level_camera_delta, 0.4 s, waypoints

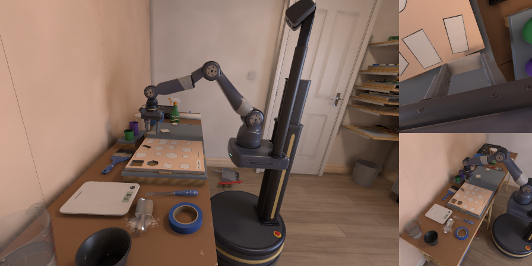R -251 365 1007, -1 100 0, -100 -1 9, 51. Base. Camera 484, 2 34 94, 100 -7 0

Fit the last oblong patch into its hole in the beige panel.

R500500430500533500494 B500500500
